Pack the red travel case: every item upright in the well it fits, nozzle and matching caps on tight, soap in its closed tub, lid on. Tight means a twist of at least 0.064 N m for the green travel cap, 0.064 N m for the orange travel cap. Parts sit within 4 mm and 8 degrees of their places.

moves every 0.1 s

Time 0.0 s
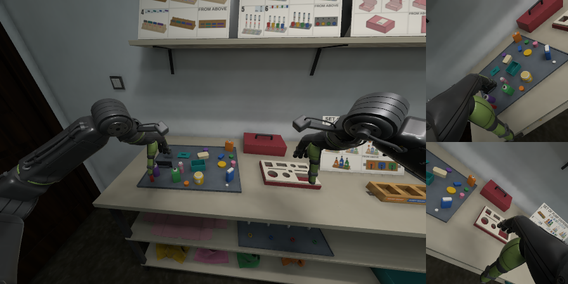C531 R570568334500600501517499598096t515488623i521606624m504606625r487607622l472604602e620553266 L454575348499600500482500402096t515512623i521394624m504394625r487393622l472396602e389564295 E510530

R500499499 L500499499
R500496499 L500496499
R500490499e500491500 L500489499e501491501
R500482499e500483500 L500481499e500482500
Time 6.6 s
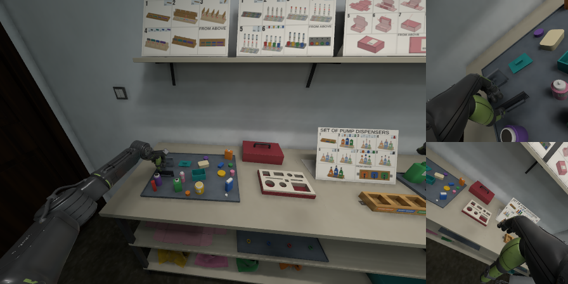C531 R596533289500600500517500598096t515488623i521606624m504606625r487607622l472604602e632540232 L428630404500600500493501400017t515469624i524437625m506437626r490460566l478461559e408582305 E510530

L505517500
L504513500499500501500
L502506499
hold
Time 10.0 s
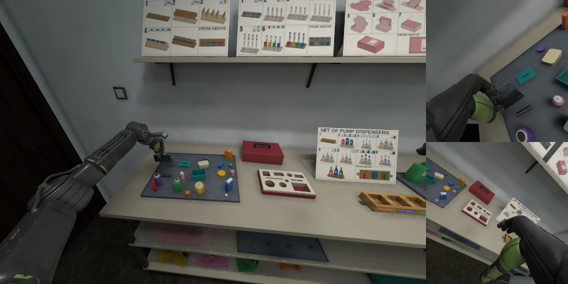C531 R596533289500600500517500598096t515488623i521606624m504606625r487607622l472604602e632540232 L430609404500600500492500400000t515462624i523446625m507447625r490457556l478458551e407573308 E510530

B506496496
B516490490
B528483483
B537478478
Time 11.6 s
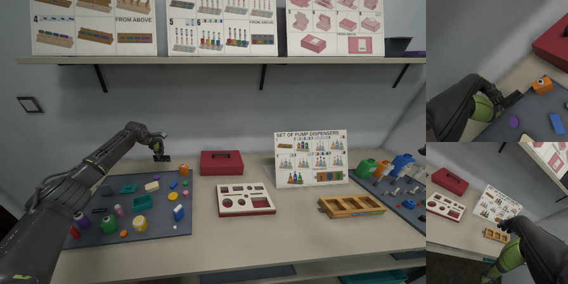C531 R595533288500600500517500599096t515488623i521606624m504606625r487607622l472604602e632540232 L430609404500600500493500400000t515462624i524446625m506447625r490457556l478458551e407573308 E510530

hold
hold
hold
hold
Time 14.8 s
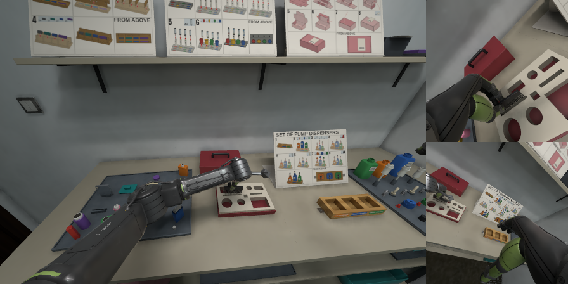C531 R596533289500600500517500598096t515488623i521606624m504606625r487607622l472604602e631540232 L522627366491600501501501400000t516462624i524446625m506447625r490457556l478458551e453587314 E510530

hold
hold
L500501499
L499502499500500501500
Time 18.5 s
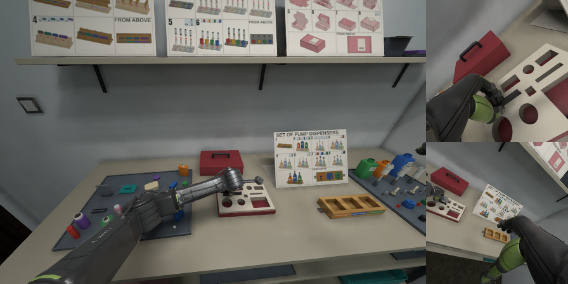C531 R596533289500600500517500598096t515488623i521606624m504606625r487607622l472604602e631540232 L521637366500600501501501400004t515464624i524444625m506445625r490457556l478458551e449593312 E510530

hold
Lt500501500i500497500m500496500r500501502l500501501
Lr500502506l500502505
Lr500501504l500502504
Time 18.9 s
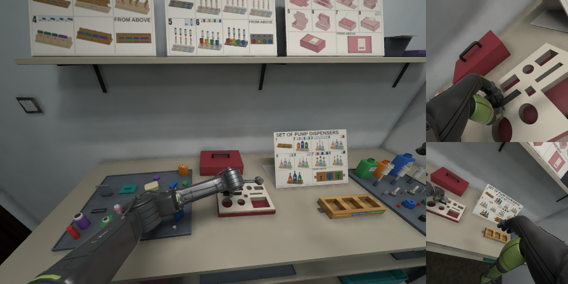C531 R596533289500600500517500598096t515488623i521606624m504606625r487607622l472604602e631540232 L521637366500600501501501400011t515466624i524440625m506440625r490459560l478460554e449594311 E510530

Lt500501500m500499500r500503504l500500504
Lr500502504l501501504
Ll501501504
hold
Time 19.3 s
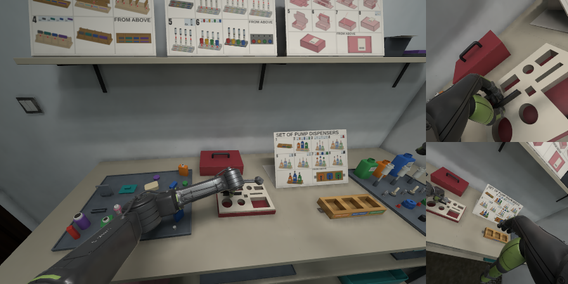C531 R596533289500600500517500598096t515488623i521606624m504606625r487607622l472604602e631540232 L521637366500600501501501400012t515467624i524440625m506440625r490461564l479461558e449593311 E510530

L499498499r500499502
L499491499l500500501
L498483499
L496478499500501500500
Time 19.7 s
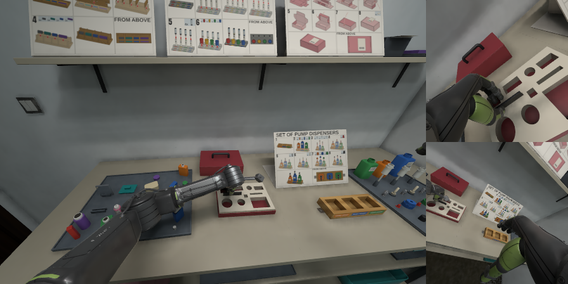C531 R596533289500600500517500598096t515488623i521606624m504606625r487607622l472604602e631540232 L521633366500600501500501400012t515467624i524440625m506440625r490460566l478461560e449592312 E510530

L491475497500502500500t500507500i499493500m500493500
L477473493500506500500t500517500i499483500m500483500e473489504
L461474488500510500500e453490501
L447480484500513500500i500490500e439493494
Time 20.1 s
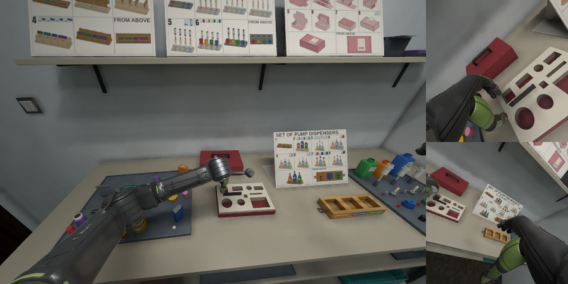C531 R596533289500600500517500598096t515488623i521606624m504606625r487607622l472604602e631540232 L509622362500600502489502401043t515482624i523425625m506424625r490460566l478461560e436588313 E510530

L440488482499514500500
L438493481499515500500
L438497481499516500500
L438498481499516500500
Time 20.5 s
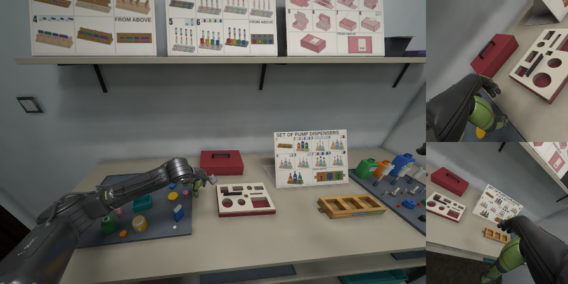C531 R596533289500600500517500598096t515488623i521606624m504606625r487607622l472604602e631540232 L483620354500600501467501406046t515484624i523423625m506423625r490460566l478461560e408586304 E510530

L438499481499516500500
L438499481500515500500
L437499481500515500500
L438500481499516500500
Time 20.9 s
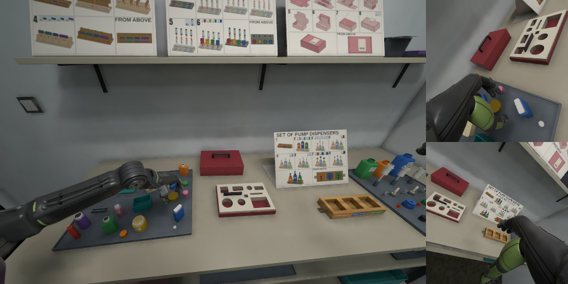C531 R596533289500600500517500598096t515488623i521606624m504606625r487607622l472604602e632541232 L456620346500600501446501416046t515484624i523423625m506423625r490460566l478461560e383577284 E510530

L439500482499515500500
L438499482500515500500
L438499482500515500500
L439500481499515500500
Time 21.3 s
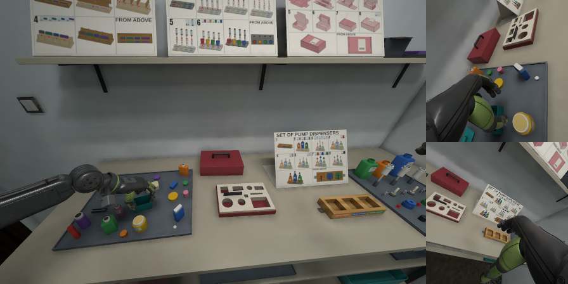C531 R596533289500600500517500598096t515488623i521606624m504606625r487607622l472604602e632541233 L429620339500600501428501430046t515484624i523423625m506423625r490460566l478461560e371561263 E510530

L440501481499516500500
L441503482500516501500
L445506483500514501500
L458511486500511500500
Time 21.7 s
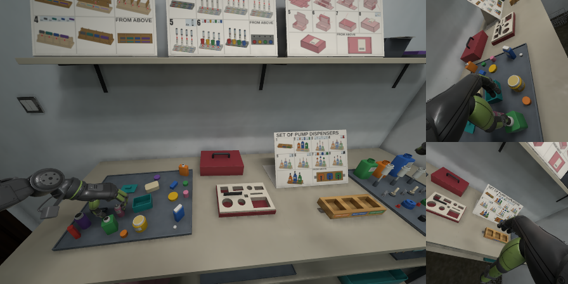C531 R596533289500600500517500598096t515488623i521606624m504606625r487607622l472604602e632541233 L404622332500600500415500447046t515484624i523423625m506423625r490460566l478461560e369551252 E510530

L471513490500508500500
L486509495
L496503498499502501500
L501499499
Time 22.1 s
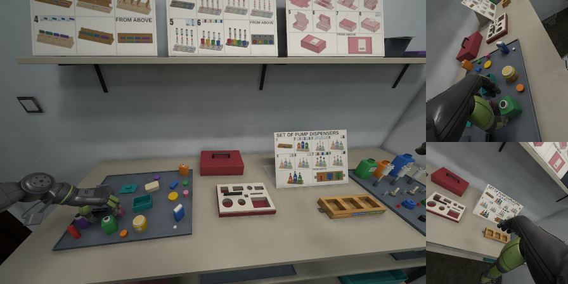C531 R596533289500600500517500598096t515488623i521606624m504606625r487607622l472604602e632540233 L399626330500600500412500452046t515484624i523423625m506423625r490460566l478461560e369551252 E510530

L501498499500500500500
hold
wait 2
L501499500
L501503499
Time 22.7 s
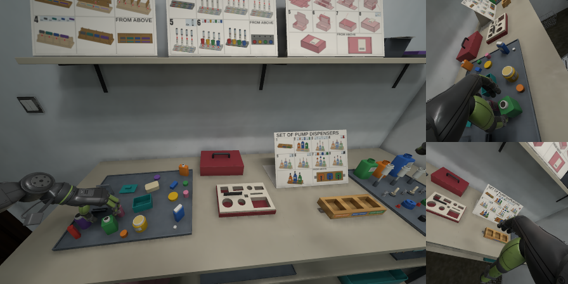C531 R596533289500600500517500598096t515488623i521606624m504606625r487607622l472604602e632540233 L399625330500600500412500452046t515484624i523423625m506423625r490460566l478461560e369551252 E510530

L501512498
L501516497
L502514497
L501509497
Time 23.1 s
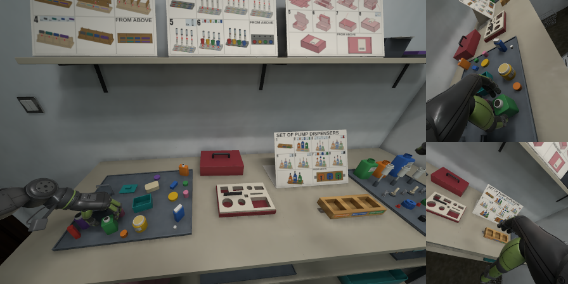C531 R596533289500600500517500598096t515488623i521606624m504606625r487607622l472604602e632540233 L399631329500600500412500452046t515484624i523423625m506423625r490460566l478461560e369552253 E510530

hold
hold
hold
Lt500494500i500504500m500504500
hold
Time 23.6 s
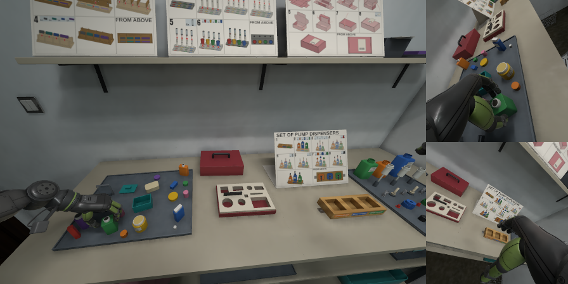C531 R596533289500600500517500598096t515488623i521606624m504606625r487607622l472604602e632540233 L399632329500600500412500452046t515484624i523423625m506423625r490460566l478461560e369552253 E510530

Li500504500m500504500
Lt500497500i500504500m500504500
Lt500497500i500504500m500504500
Lt500501500i500499500m500499500
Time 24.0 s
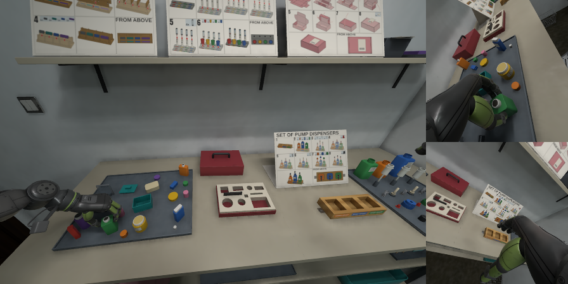C531 R596533289500600500517500598096t515488623i521606624m504606625r487607622l472604602e632540233 L399632329500600500412500452036t515479624i524428625m506428625r490460566l478461560e369552253 E510530

Lt500494499i500502499m500502499r500500499l500500499
Lt501486497i499505499m500505498r500500497l501500497
Lt501482496i499508499m500508498
Li499508499m500508498r500500497l501499497
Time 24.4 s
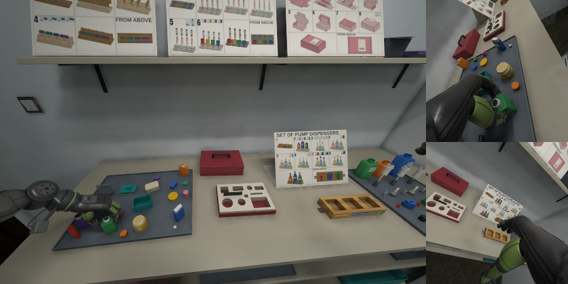C531 R596533289500600500517500598096t515488623i521606624m504606625r487607622l472604602e632540233 L399632329500600500412500452034t515477624i523428625m506428625r490460564l479461558e369552253 E510530

L501499500i499510498m500510497r500500497l501499497
Lt501484496
Lr500500497l500500498
Lt501483496m499509498l500500498
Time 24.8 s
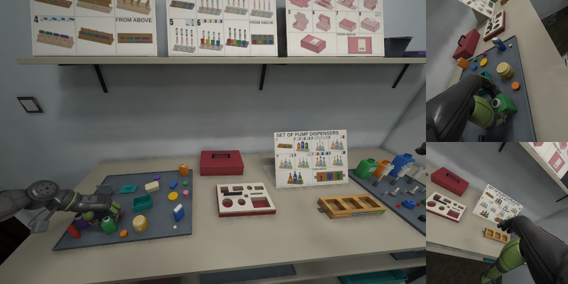C531 R596533289500600500517500598096t515488623i521606624m504606625r487607622l472604602e632540233 L399632329500600500412500452033t515477624i523429625m507429625r490460560l479460554e369552253 E510530

Lr500499497l500500498
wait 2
L501499499r499499499l500499499
hold
L501499500
Lr500499499l500499499
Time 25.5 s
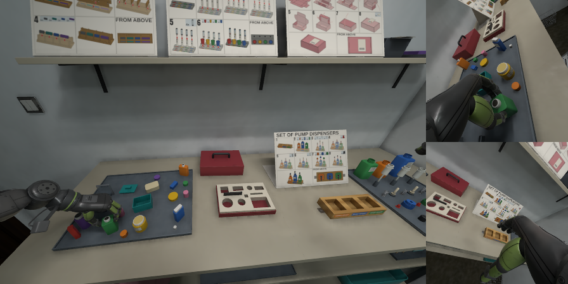C531 R596533289500600500517500598096t515488623i521606624m504606625r487607622l472604602e632540233 L400632329500600500412500452033t515477624i523429625m506429625r490458557l478459552e369552253 E510530

hold
L501497499
L505485501
L510471503500501500500
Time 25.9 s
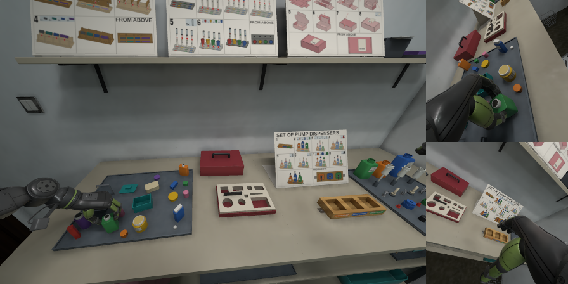C531 R596533289500600500517500598096t515488623i521606624m504606625r487607622l472604602e632540233 L400630329500600500412500452033t515477624i523429625m506429625r490458556l478458551e369552253 E510530

L525465508500503500500
L541466514500505500500
L552475519500506500500
L557484522500506500500
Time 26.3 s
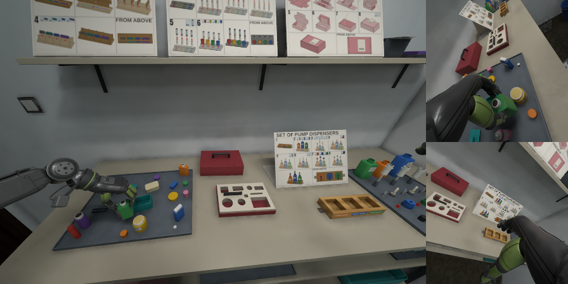C531 R596533289500600500517500598096t515488623i521606624m504606625r487607622l472604602e632540233 L419616337500600500409500459033t515477624i523429625m506429625r490458556l478458551e369556258 E510530

L559492522500507499500e513530542
L560496522501507499500
L560497522501507500500
L559499521500507500500
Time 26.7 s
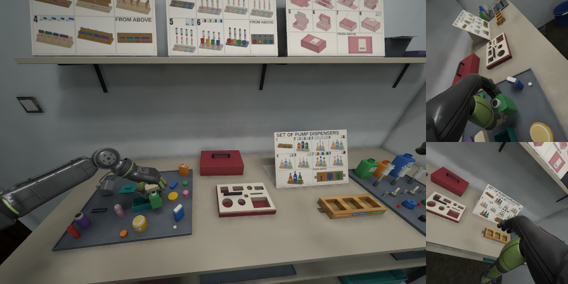C531 R596533289500600500517500598096t515488623i521606624m504606625r487607622l472604602e632540233 L445615346500600500405500469033t515477624i523429625m506429625r490458556l478458551e377569277 E510530

L560499522500507500500
L560499521501506500500
L559498521501506499500e541510541
L559498521501507499500e546506540
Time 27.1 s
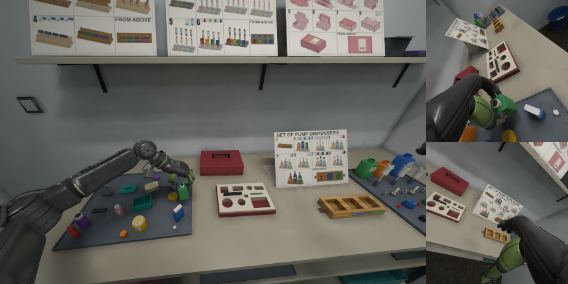C531 R596533289500600500517500598096t515488623i521606624m504606625r487607622l472604602e631540232 L471615356500600500402500479033t515477624i523429625m506429625r490458556l478458551e394577297 E510530

L559499521501507500500e550504537
L559500521501507500500e554503533
L559500521501507500500e558501529
L558501521501507500500e561496525
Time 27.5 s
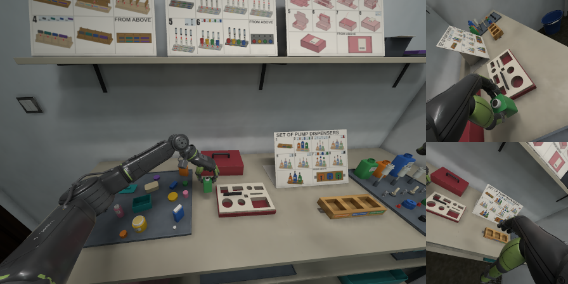C531 R596533289500600500517500598096t515488623i521606624m504606625r487607622l472604602e631540232 L497615366499600500401499489033t515477624i523429625m506429625r490458556l478458551e418578312 E510530

L555504520501506499500
L550508518501506499500
L532516512
L514520505501502500500
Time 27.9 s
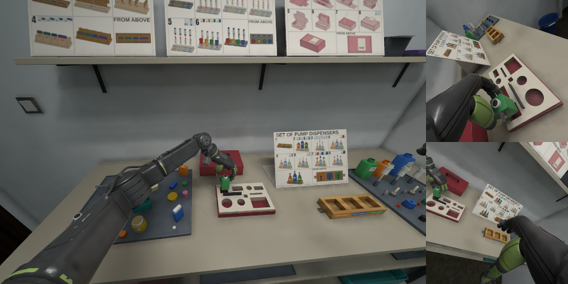C531 R596533289500600500517500598096t515488623i521606624m504606625r487607622l472604602e631540232 L515621372499600500400499497033t515477624i523429625m506429625r490458556l478458551e441576317 E510530

L501514501
L498504500t500483496i500509498m500509497r500499500
hold
hold
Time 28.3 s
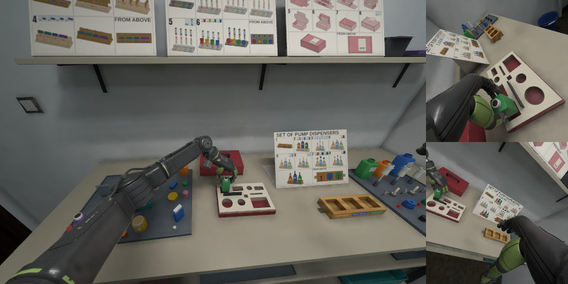C531 R596533289500600500517500598096t515488623i521606624m504606625r487607622l472604602e631540232 L516623373500600501400500497033t515477624i524429625m506429625r490457556l478458551e444578317 E510530

hold
hold
L498498499
L497498498
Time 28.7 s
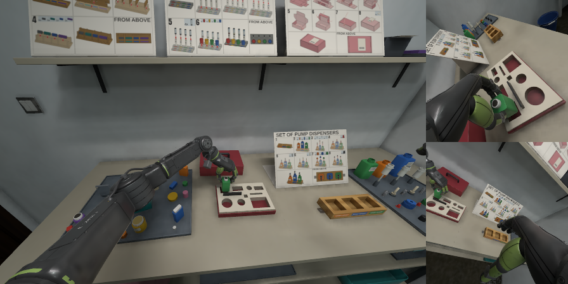C531 R596533289500600500517500598096t515488623i521606624m504606625r487607622l472604602e631540232 L516623373500600501400500497033t515477624i524429625m506429625r490457556l478458551e444578317 E510530

hold
hold
hold
L497499499501498500500
L495500499501497500500
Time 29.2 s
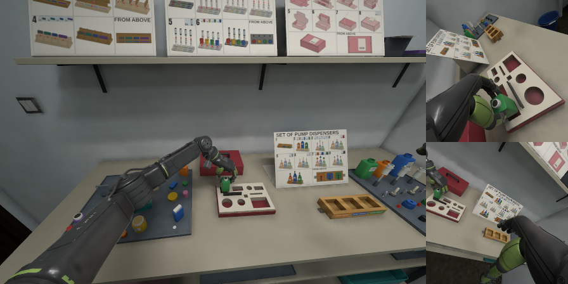C531 R596533289500600500517500598096t515488623i521606624m504606625r487607622l472604602e631540232 L516623373500600501400500496033t515477624i524429625m506429625r490457556l478458551e443578317 E510530

L494500500501498500500
L496500500
L498501499
L499503499
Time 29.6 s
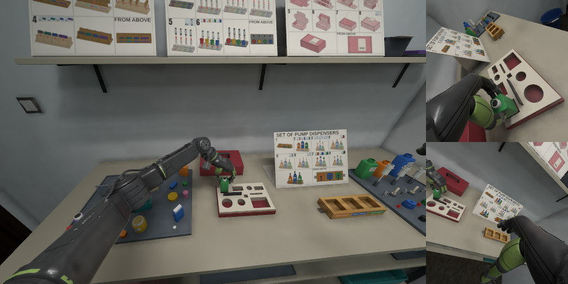C531 R596533289500600500517500598096t515488623i521606624m504606625r487607622l472604602e631540232 L514624373500600502400500494033t515477624i524429625m506429625r490457556l478458551e441579317 E510530

L500503499
L499503499
L499503499
L498504499
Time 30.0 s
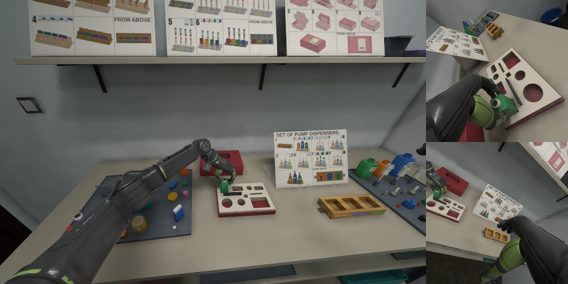C531 R596533289500600500517500598096t515488623i521606624m504606625r487607622l472604602e631540232 L514626373500600502400500494033t515477624i524429625m506429625r490457556l478458551e442580317 E510530

Lt502483496
L499500499
hold
hold
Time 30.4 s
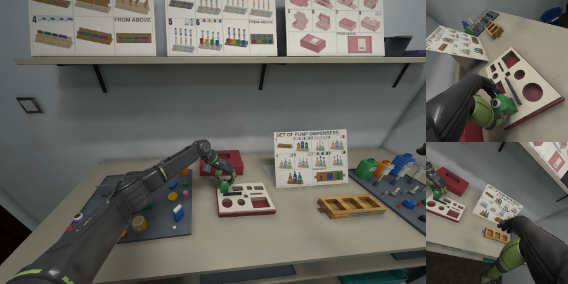C531 R596533289500600500517500598096t515488623i521606624m504606625r487607622l472604602e631540232 L514627373500600502400500494033t515477624i524429625m506429625r490457556l478458551e442580316 E510530

L499505498
L499512498
L499512499
L498507500t501487497i499506499m500507498
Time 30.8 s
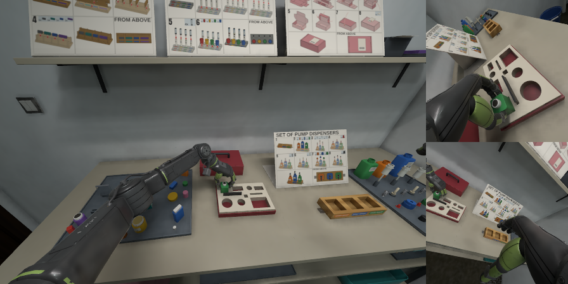C531 R596533289500600500517500598096t515488623i521606624m504606625r487607622l472604602e631540232 L514632373500600502400500494033t515477624i524429625m506429625r490457556l478458551e442582316 E510530

L498502499t500496499i500502499m500502499
Lt500501500i500499500m500499500
L499500499500499500500t500503500i500497500m500497500
Lt500504500i500496500m500496500
